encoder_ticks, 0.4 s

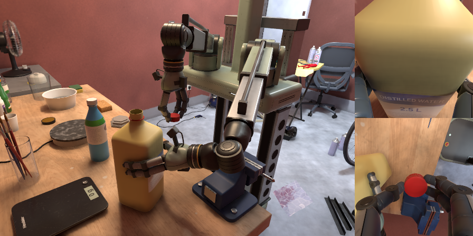R joints -37 100 231 0 -99 -157, 565 216 210, 0 0 -100, -97 -24 -1, 30, tips 0 -22 145, 12 25 146, -12 25 146. L joints 29 78 226 75 -87 -11, 719 277 151, 48 -84 -26, -87 -49 0, 105, tips 0 62 147, 12 -60 147, -12 -60 147. Torso joints 715. Camera 982 761 529, -56 -71 -43, -79 62 1
1630,3183,231,2048,918,258,30,0,-22,145,12,25,146,-12,25,146,2383,2941,226,2905,1060,1921,105,0,62,147,12,-60,147,-12,-60,147,715

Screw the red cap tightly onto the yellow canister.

1636,3287,251,2049,810,192,15,0,-1,136,12,7,140,-12,7,140,2381,2960,174,2905,1062,1942,90,0,37,148,12,-38,148,-12,-38,148,715
